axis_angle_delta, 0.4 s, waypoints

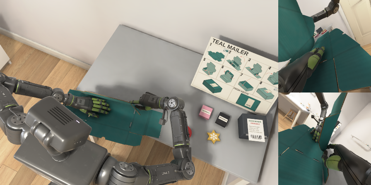R 451 -111 842, -1 34 -94, -4 94 34, 0, tips 32 76 97, 28 115 119, 6 40 64, -10 38 59, -22 37 55. L 338 125 758, 7 -30 -95, -36 88 -31, 30, tips 55 -104 74, 27 -143 97, 6 -154 101, -18 -145 96, -40 -123 85. Base. Camera -119 -348 2136, 44 19 -88, 43 -90 1

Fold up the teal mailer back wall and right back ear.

right position: -2.3 0.8 -1.1; rotation: -0.77 0.05 -0.64 2.5; thumb: 0.1 0.3 -0.4; index: 0.6 -0.2 0.0; middle: 0.0 0.0 0.0; ring: 0.0 -0.1 0.1; little: 0.0 0.0 0.0
left position: -0.1 0.4 -0.9; rotation: 0.71 0.65 -0.27 3.5; gripper: 1.5; thumb: 0.0 0.0 0.0; index: -0.2 0.3 0.3; middle: 0.2 0.7 0.8; ring: -0.1 0.2 0.0; little: 0.0 -0.1 -0.1
base: 0.0 0.0 0.0
